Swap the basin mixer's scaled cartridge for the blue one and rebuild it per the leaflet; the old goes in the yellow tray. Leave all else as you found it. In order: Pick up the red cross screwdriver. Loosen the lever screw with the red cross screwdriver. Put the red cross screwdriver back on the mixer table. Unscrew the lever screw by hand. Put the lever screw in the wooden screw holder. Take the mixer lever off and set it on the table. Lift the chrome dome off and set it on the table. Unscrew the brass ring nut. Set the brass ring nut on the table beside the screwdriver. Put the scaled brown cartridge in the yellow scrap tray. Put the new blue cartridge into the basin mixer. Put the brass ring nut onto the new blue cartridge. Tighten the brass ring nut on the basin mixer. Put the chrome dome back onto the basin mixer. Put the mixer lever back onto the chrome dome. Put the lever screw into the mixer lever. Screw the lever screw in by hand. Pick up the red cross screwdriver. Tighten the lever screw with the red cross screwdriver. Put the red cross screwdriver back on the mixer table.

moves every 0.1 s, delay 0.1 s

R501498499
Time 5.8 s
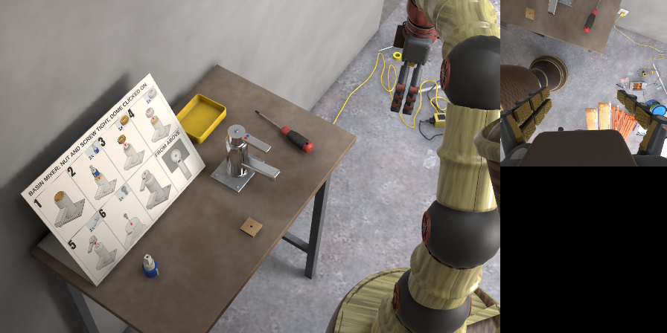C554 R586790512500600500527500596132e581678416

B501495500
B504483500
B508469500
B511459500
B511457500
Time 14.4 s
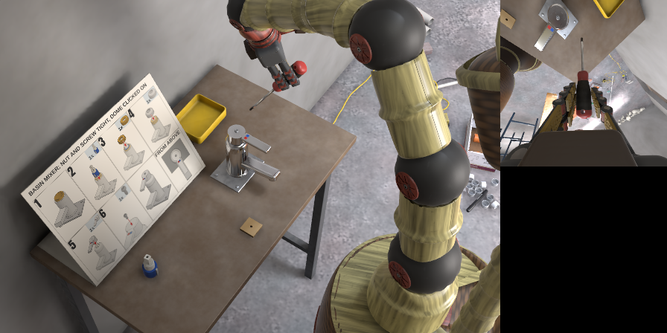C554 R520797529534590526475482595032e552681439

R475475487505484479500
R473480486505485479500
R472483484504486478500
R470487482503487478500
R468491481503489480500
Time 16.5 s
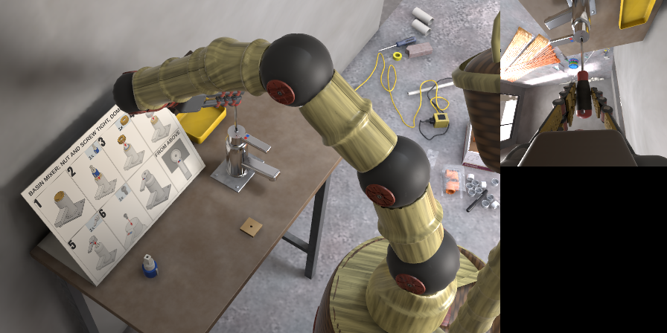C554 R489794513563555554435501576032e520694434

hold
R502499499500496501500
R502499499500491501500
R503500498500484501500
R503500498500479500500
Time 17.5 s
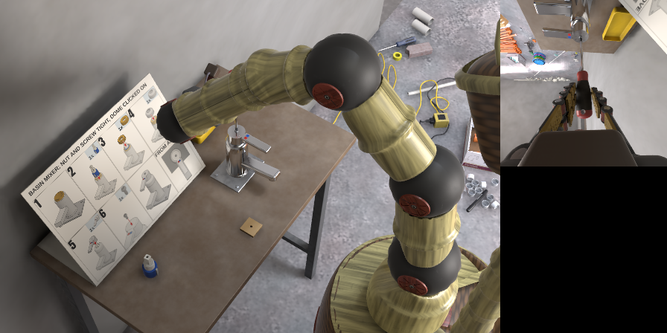C554 R490794512530555578407499536032e537683423

R505499500498474498500
R505499500499474498500
R506499500499475498500
R505499500499476498500
R505499500499479498500
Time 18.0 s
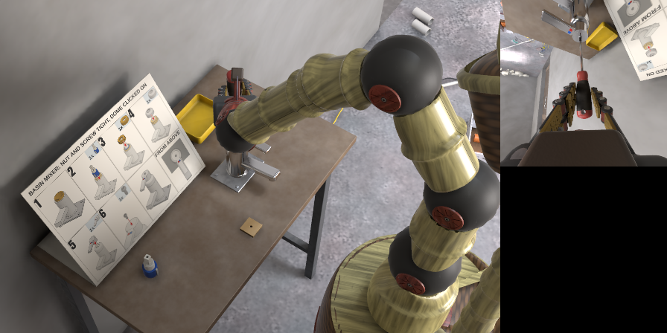C554 R492794512492555583400499491032e556678416

R504499500499484498500
R504499500500490497500
hold
R503499500500499498500
hold
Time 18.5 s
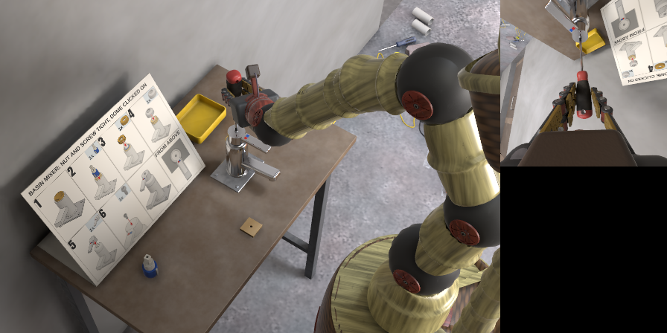C554 R493794511471555578406499466032e566678412

hold
hold
R503492500
R504485501
R511477506498502499500
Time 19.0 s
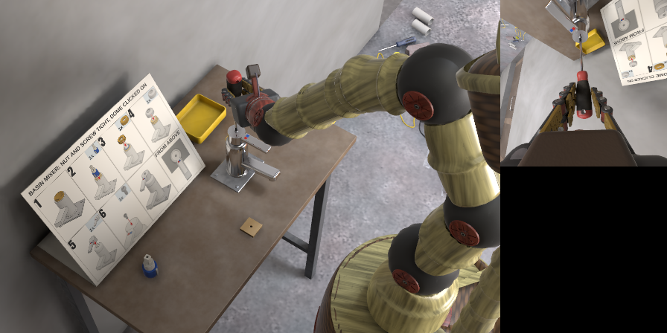C554 R493794511471556578406499466032e566677412

R518477511494504502500
R525484516488508504500
R529493518484512506500
R527499518483514507500
R522502515485514506500
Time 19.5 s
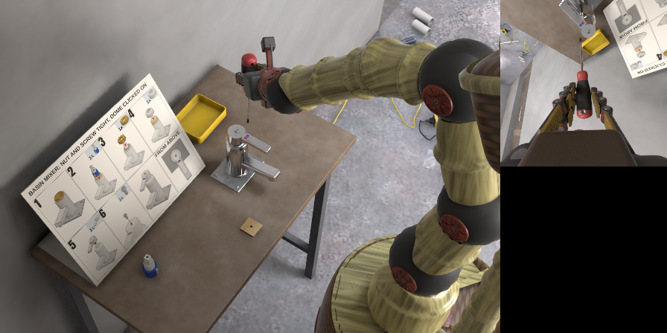C554 R502786517476566571403491476032e571671409

R518503511487513505500
R516504508487513504500
R516503507487513505500
R518507508485517505500
R521512510481522505500
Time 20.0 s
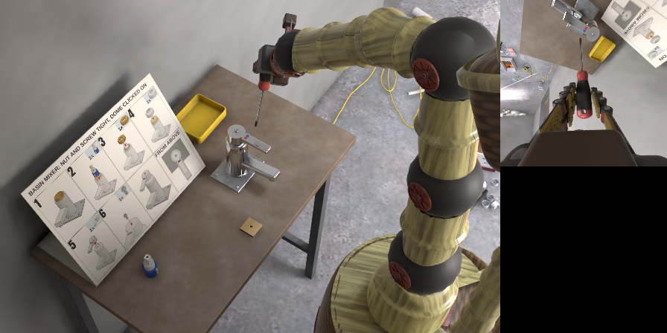C554 R511788523484580558402479502032e569668415

R522517511478527505500
R523524513476533506500
R525532513477539505500
R524540512479544506500
R522545510484548507500
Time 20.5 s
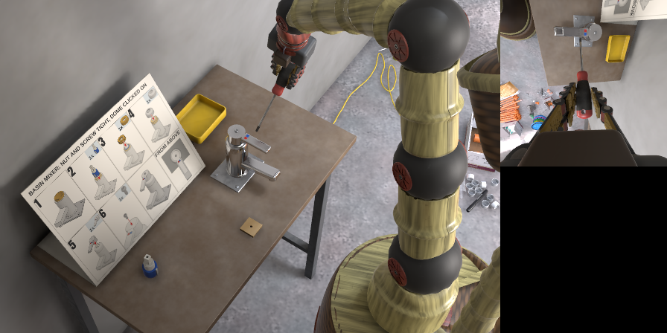C554 R522799530498596529419481556032e563673433

R518549508491550510500
R515550506496549513500
R511549505501547517500
R508546504504544519500
R505536503505535517500
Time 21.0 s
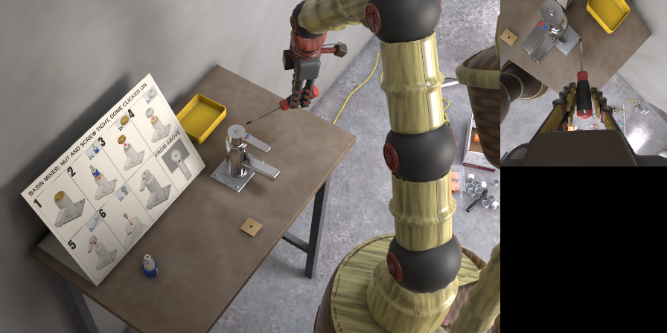C554 R530824535494599514492486599032e561682454

R504526501504526515500
R502520501503521513500
R502520501502519513500
R502520501502518512500
R503521501502516512500
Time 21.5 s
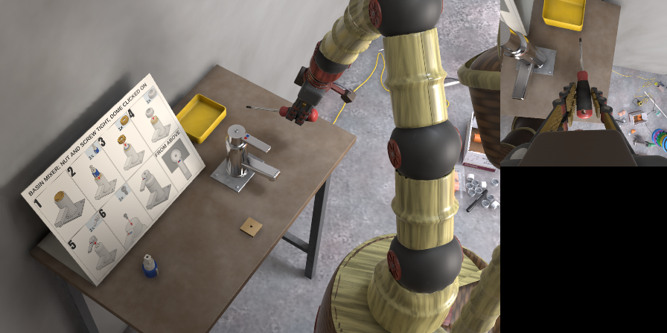C554 R531839536478594525543486589032e563688461

R503520500501515511500
R503524499501514511500
R502531499502514511500
R501538499502511510500
R501534499502507506500
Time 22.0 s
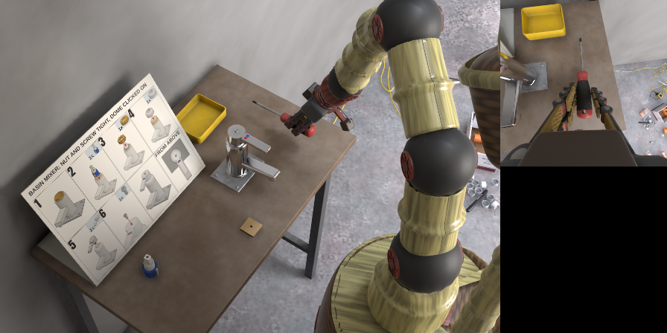C554 R532853537468589533568497574032e566701463

R501526499
R501517499
R501509498
R501502498e500507499
Re500503499
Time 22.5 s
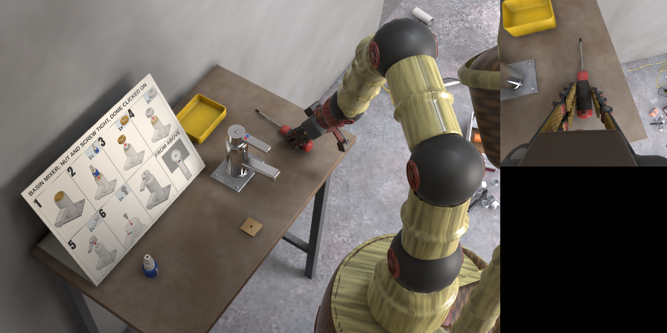C554 R532866537466587536572499569032e567714463

hold
hold
hold
hold
R500498499500500500516
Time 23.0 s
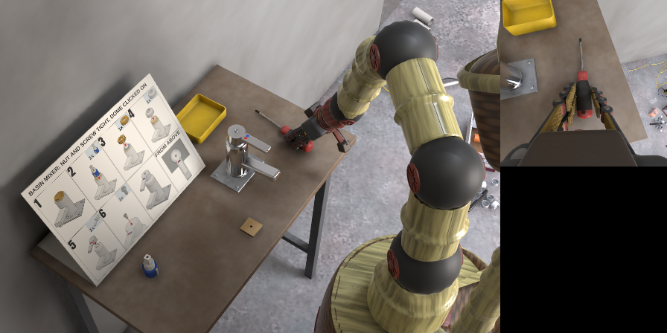C554 R532866537466587536572499569032e567714463

hold
hold
hold
hold
hold
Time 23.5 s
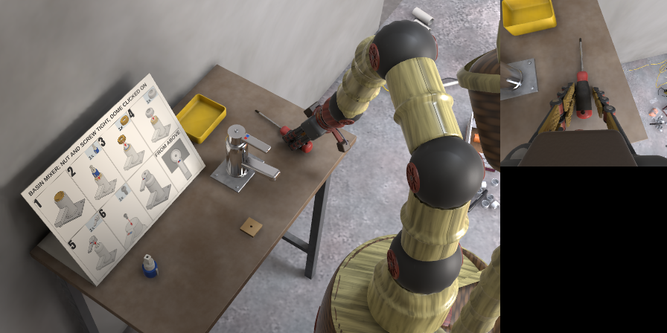C554 R532866537466587536572499569042e567714463

hold
hold
R501492499
R501483498500500501476
R501467499499502501500
R500457498497505502500
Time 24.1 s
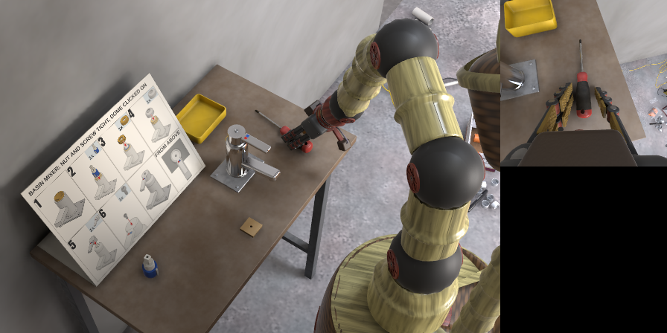C554 R532864537466587536572500569048e567712462

R498457498493513503500
R497466496489520505500
R496472497487524506500
R496476497487524506500
R496480496488523505500
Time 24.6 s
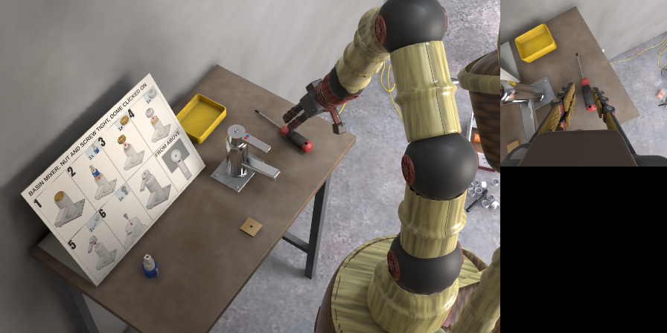C554 R531846536469589533586512549034e566694461

R496483495489522504500
R496483495490522504500
R496483495490522504500
R494484495490522504500
R493485494491523503500
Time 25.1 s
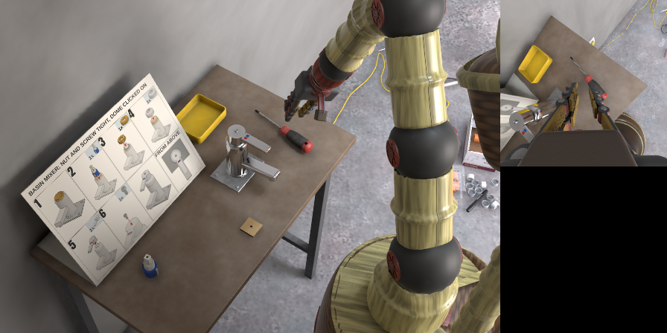C554 R529837535474593528597524509024e564686459

R492485494491524503500
R492485493491525503500
R490484493490527503500
R487484491489530503500
R485483490489533503500
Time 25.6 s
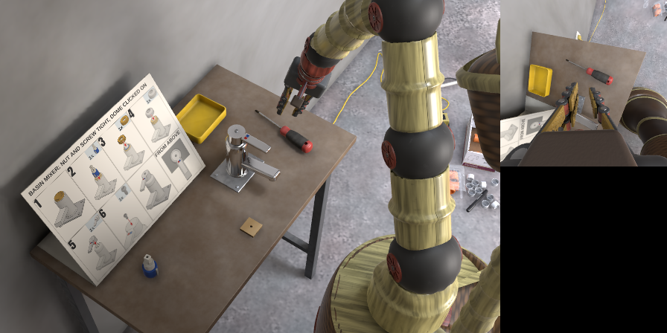C554 R524830532480595522590527466024e561683454

R483485488489536502500
R480486487488539502500
R477488486488541501500
R475490485489544500500
R474492484489545499500
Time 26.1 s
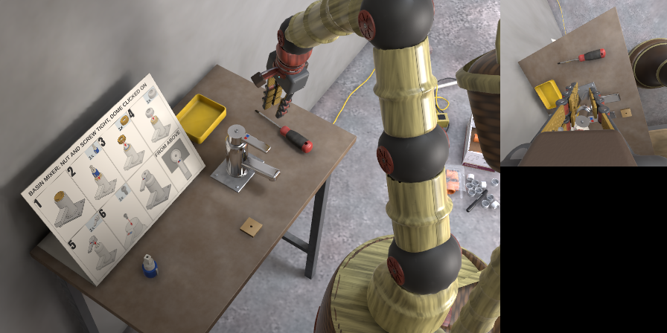C554 R515823527488598513550518415024e556682450

R472494482490547499500
R470496481491548498500
R468501480493542497500
R468506481495532497500
R477512486497519499500
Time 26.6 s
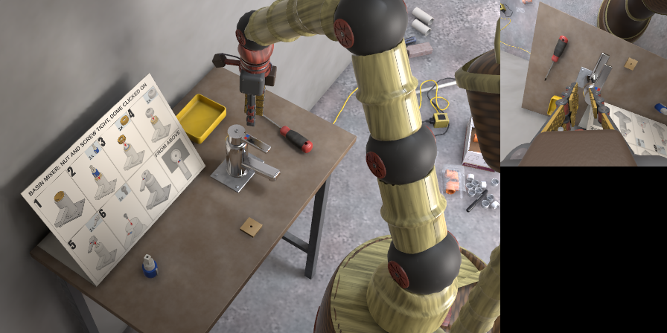C554 R500822518498600503476502403024e547684450

R489515492
R499514497499502501500
R501510498
hold
hold
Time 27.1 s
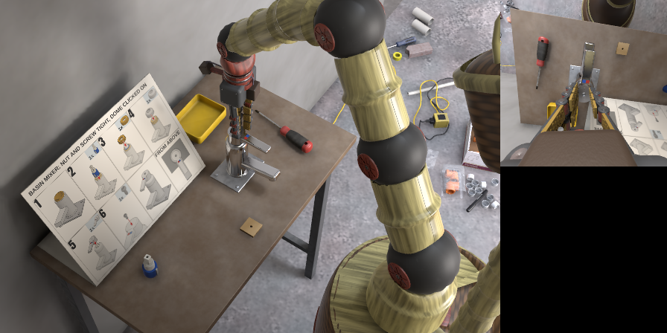C554 R494829515500600499459500409024e541688453

R500498499501500500483
R500497499
hold
R501499499
hold
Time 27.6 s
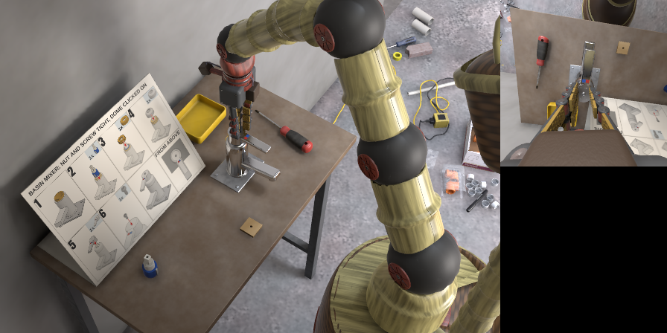C554 R493829515500600500459500409022e541688453

hold
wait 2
R501498499500500500497
hold
hold
R501498500500476500500
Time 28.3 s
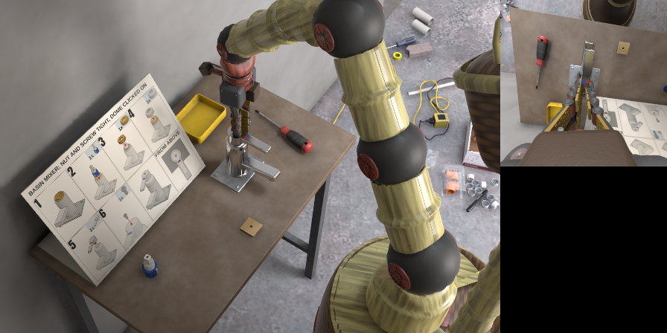C554 R493829515500600500459500409008e541688453

R501498502500451500500
R501498502500437500500
R500498502501436500500
R500498502501436500500
R499498502500436500500
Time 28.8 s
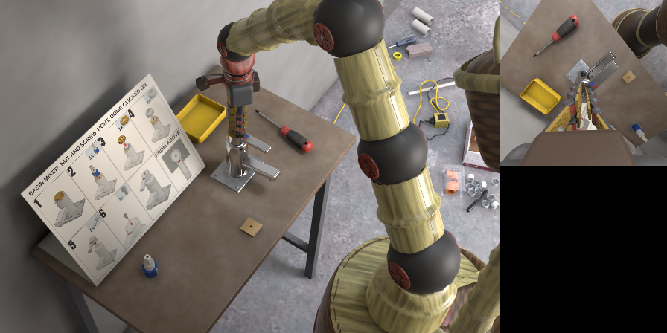C554 R493829516500600500532500405007e541689454

R498498501500436500500
R498498500500436500500
R498498500501437500500
R498498499500437500500
R498498498500436500500
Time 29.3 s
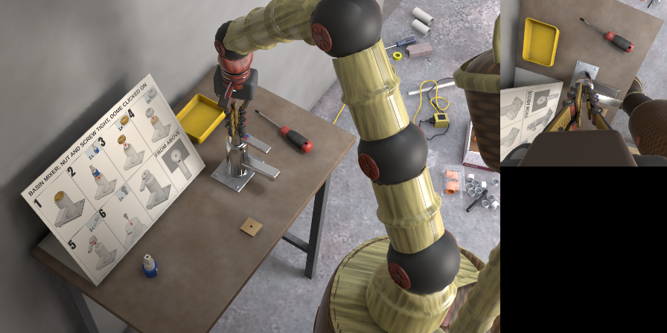C554 R492829517500600500599500486007e540690454

R498498497500436500500
R498498497500436500500
R499498496500436500500
R500498496500436500500
R500498496500436500500
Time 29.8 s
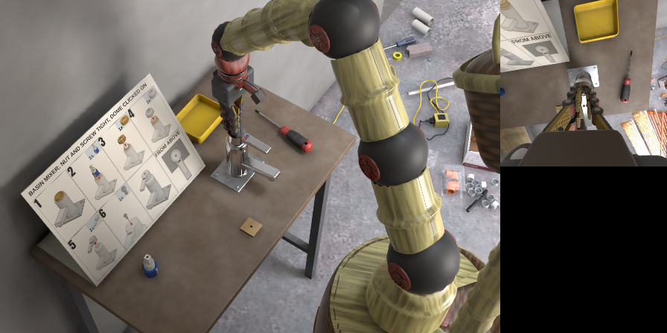C554 R491829516500600500557500582007e539690454

R501498496500437500500e496499502
R502498496500437500500e496499501
R502498496500436500500e497500501
R503498496500436500500e498501500
R504498497500436500500e498501500
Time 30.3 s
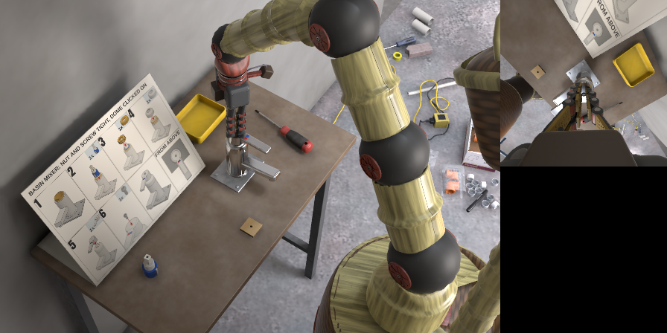C554 R491829515500600500453500588007e539689453

R504498497500436500500e498501500
R504498498501436500500e499501500
R504498499501441500506e498501501
R503498499501461499500e498502502
R502498499500483499500
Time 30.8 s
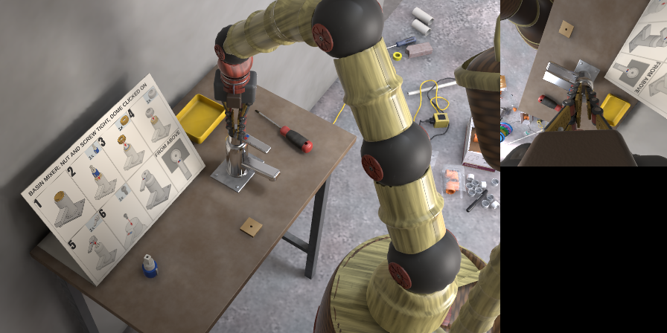C554 R492829514499600500400499499007e540688453

hold
hold
hold
R500498498500505500500
R499498499500525500500
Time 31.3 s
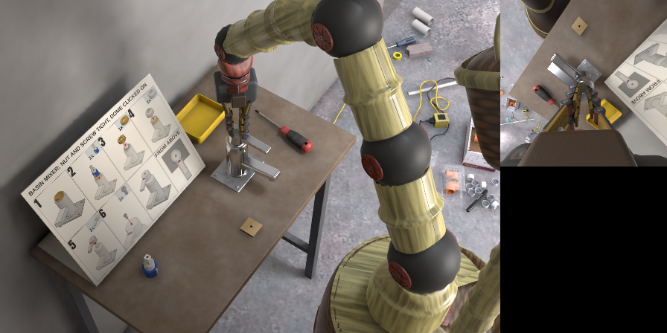C554 R492829514500600500401500484014e540688453

R498498499500547500500
R498498500501560500500
R498498500501563500500
R498498501500564501500
R498498501500564501500
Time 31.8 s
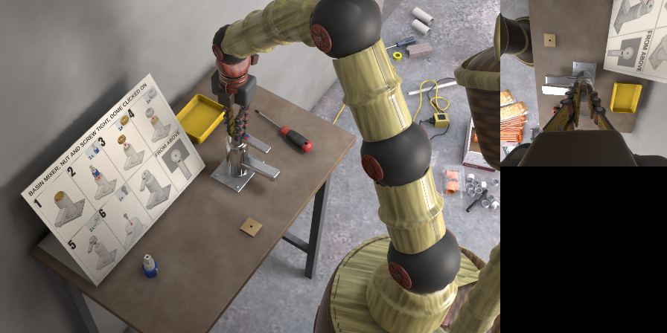C554 R491829514500600500417500556014e540689453

R499498502500564500500
R500498502500564500500
R501498502500564500500
R502498502500564500500
R502498502500564500500
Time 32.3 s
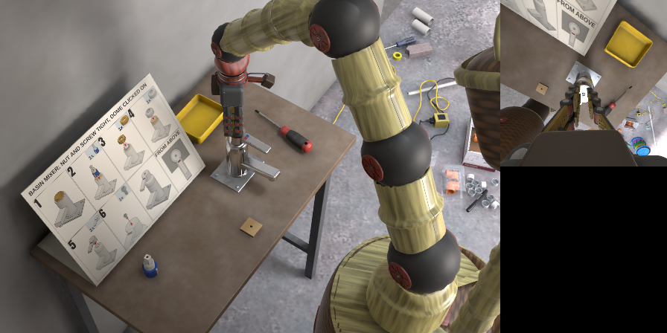C554 R490829516500600500513500599014e539689454

R503498502500564500500
R503498501500563500500
R504498500500563500500
R504498499500564500500
R504498499500564500500
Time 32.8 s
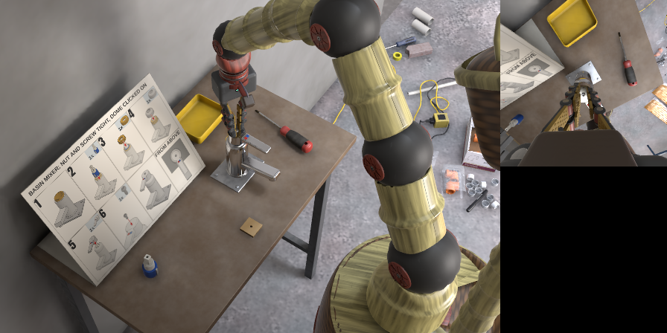C554 R492829517500600500594500534014e540690454

R504498498500564501500
R504498497501563500500
R504498496500563500500
R502498496500564500500
R502499496500564500500
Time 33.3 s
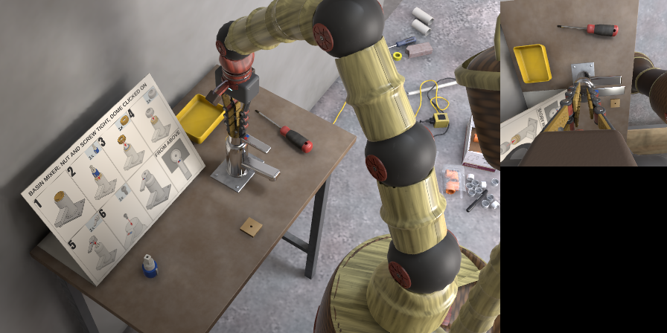C554 R493829517500600500573500431014e541689454

R502498496500564500493
R501498495500564500500
R500498496500560500500
R500499497500539500500
R500499498501516500500
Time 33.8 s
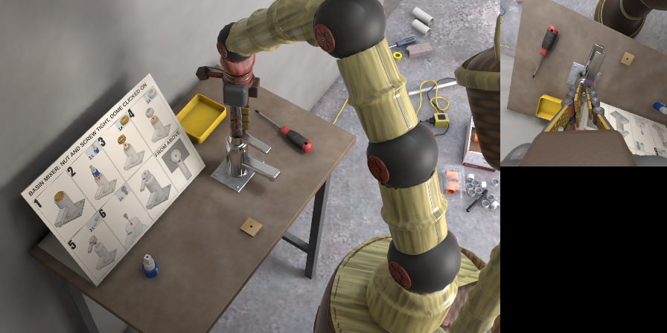C554 R494829515500600500473500404009e541689453

hold
R501498499500500500497
hold
hold
hold
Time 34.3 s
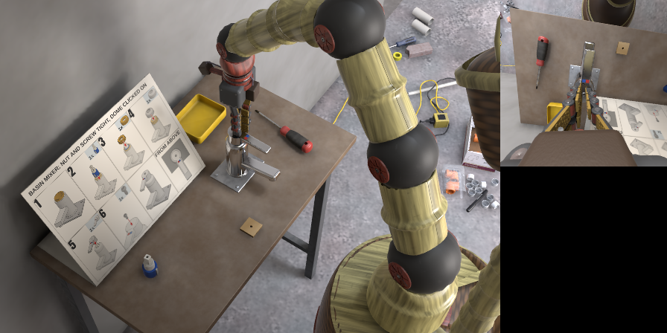C554 R493829515500600500459500409007e541689453

R501499500501475500500
R501499502501451500500
R501499502500437500500
R500499502500437500507
R500500502500436500500
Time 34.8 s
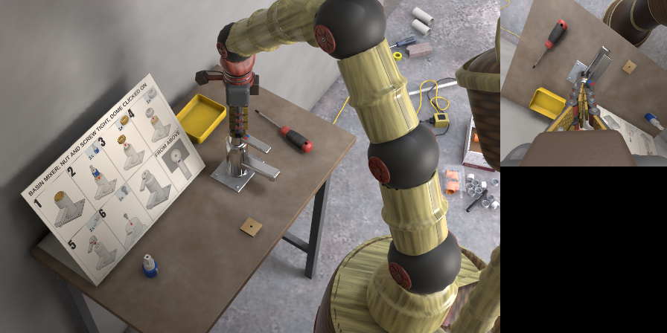C554 R493828516500600500511500401000e541689453

R499500501500436500500
R499500501500436500500
R498500500500436500500
R498500499500436500500
R498500499501436500500
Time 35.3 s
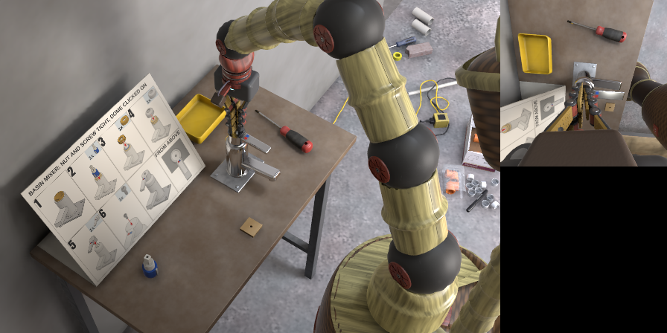C554 R493828517500600500594500465002e541690454

R498500498501437500500
R498500498501437500500
R498500497500436499500
R499500496500436499500
R500500495500436500500
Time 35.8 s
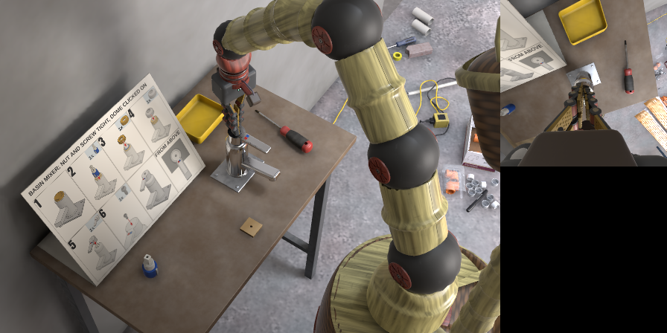C554 R491828517500600500574500568003e540690453

R501500495500436500500
R501500495500436500500
R502500495500436500500
R502500495500437500500
R503499496500437500500
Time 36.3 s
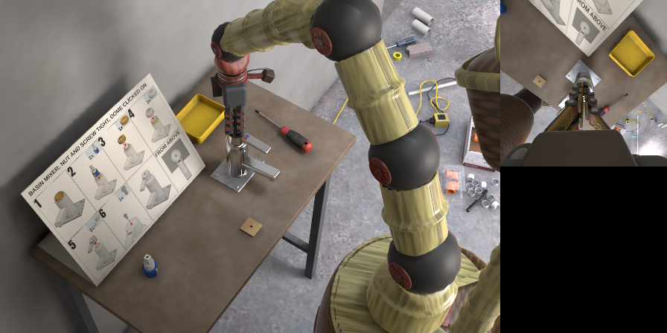C554 R491828515500600500473500596001e540690453

R504499496500436500500
R504499497500436500500
R504499498501436500500
R504499498501440500508
R503499498500461500500
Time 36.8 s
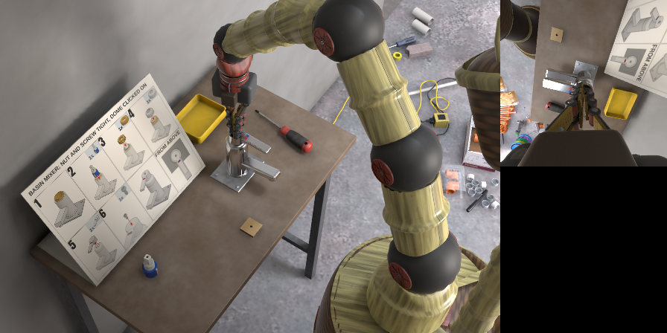C554 R492828514500600500402500519000e541689452

R502500498500484500500
R501500498500497500500
hold
hold
R501500499500505500500
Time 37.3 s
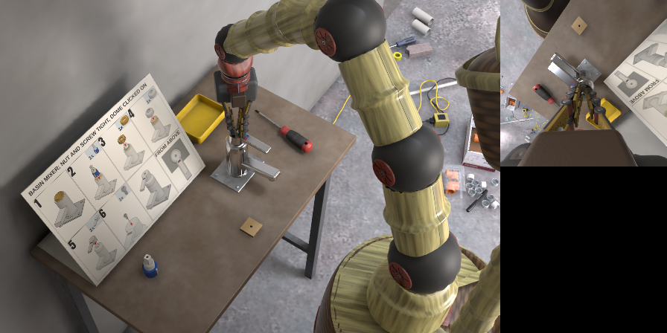C554 R492828514500600500401500484013e541689451

R500500499500525500500
R499500499500548500500
R498500499499562500500
R498500500499565500500
R498500501500565500500
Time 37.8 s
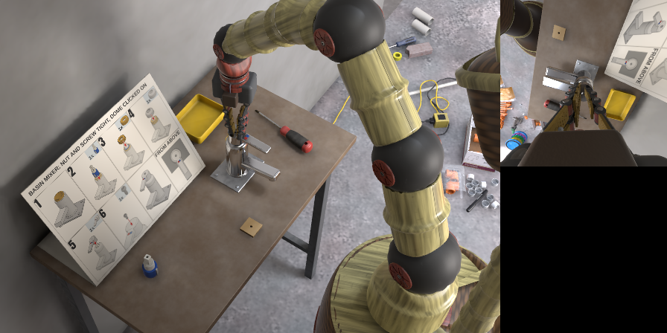C554 R491828514500600500407500536013e541690452

R499500501500565500500
R500499501500565500500
R501499502500565500500
R501499502500565500500
R502499502500565500500
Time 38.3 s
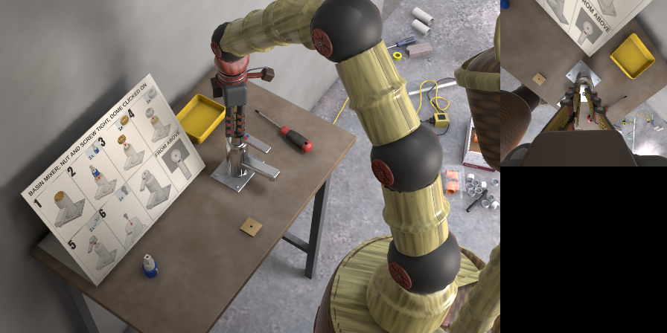C554 R490828515500600500490500599013e540690452

R503499501500565500500
R503499501500565500500
R503499500500564500500
R503499500500564500500
R504499499500564500500
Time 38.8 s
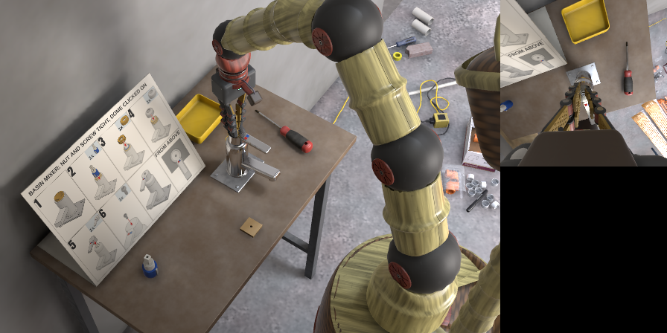C554 R491828517500600500584500554014e540691453

R504498499501564500500
R504498498501564500500
R503498498500564501500
R503498497500564501500
R503498497500564500500
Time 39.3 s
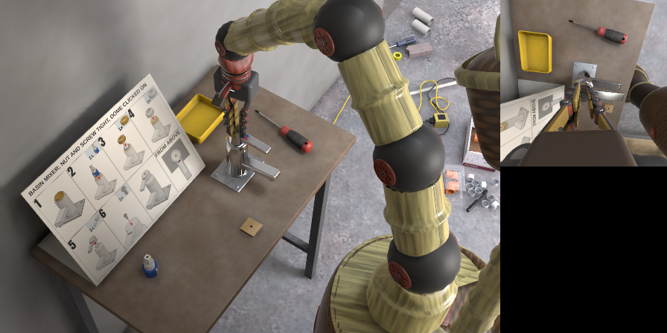C554 R493829517500600500586500449014e541691453

R502498496500563500500
R501498496500563500493
R501498495500564500500
R501498495500560500500
R500498497500539500500
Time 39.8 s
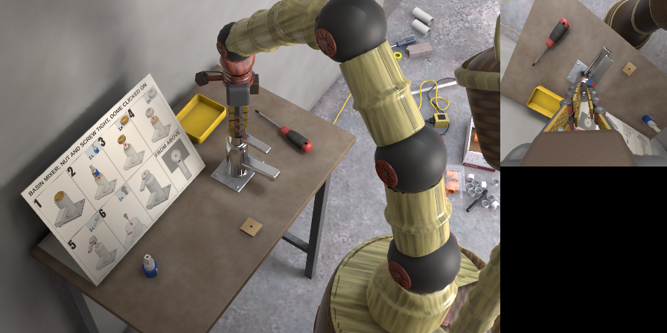C554 R493829515500600500493500400014e542690452

R500498498500516500500
R501499499500503500500
Re495496505
hold
R501499499500500500497
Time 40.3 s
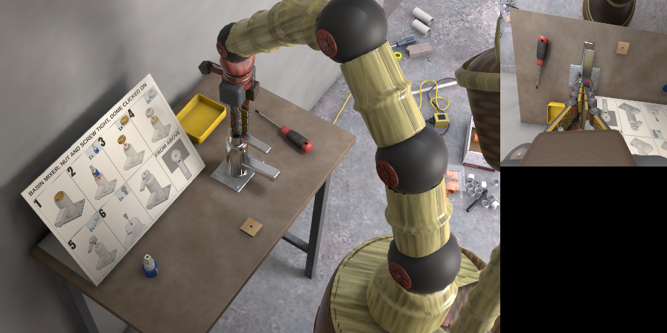C554 R493828515500600500459500409000e542690452

hold
R501499499500500500507
hold
hold
R501499499501499500520
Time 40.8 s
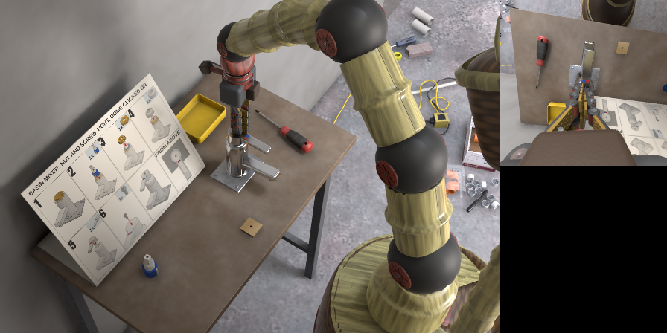C554 R493829515500600500459500409000e542690452

hold
R500499498500500500500
R500500498
hold
hold
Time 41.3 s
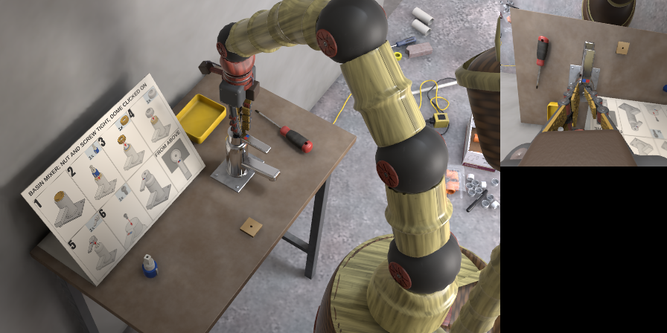C554 R493828515500600500459500409019e542690452

hold
R501500499
R501501499
R501502499
hold
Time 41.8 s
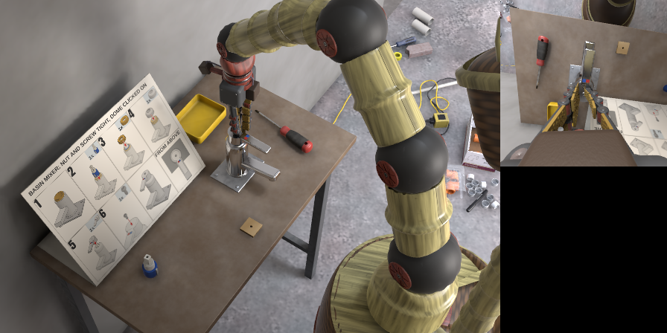C554 R493829515500600500459500409019e542690452

hold
R501501499
hold
hold
hold
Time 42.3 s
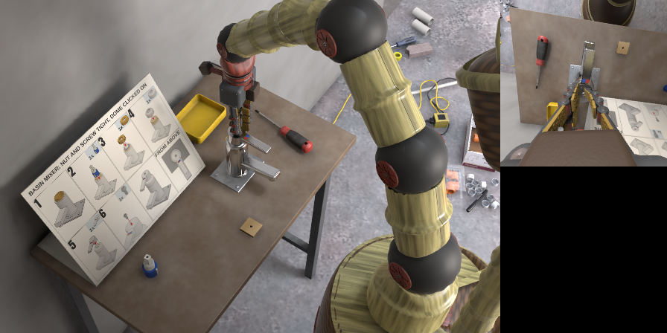C554 R493829515500600500459500409019e542690452

hold
R501496499
R501492499
R501492498
R501495498
